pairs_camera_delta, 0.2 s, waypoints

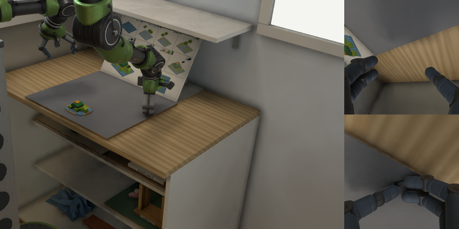R -85 -11 1675, -8 90 43, -4 43 -90, 4, tips 0 -12 129, 12 12 131, -12 6 130. L -419 -236 1721, 5 55 83, -96 25 -11, 74, tips 0 46 145, 12 -45 147, -12 -45 146. Base. Camera 779, 8 -88 -46

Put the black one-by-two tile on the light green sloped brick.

R: position x=-1 y=+1 z=-2 rotation rx=-0.3 ry=-0.1 rz=+0.1 grip=-3 thumb thumb_x=+0 thumb_y=+3 thumb_z=-1 index index_x=+0 index_y=-5 index_z=-2 middle middle_x=+0 middle_y=+1 middle_z=-1 | L: position x=+0 y=+0 z=+0 grip=+1 thumb thumb_x=+0 thumb_y=+0 thumb_z=+0 index index_x=+0 index_y=+0 index_z=+0 middle middle_x=+0 middle_y=+0 middle_z=+0
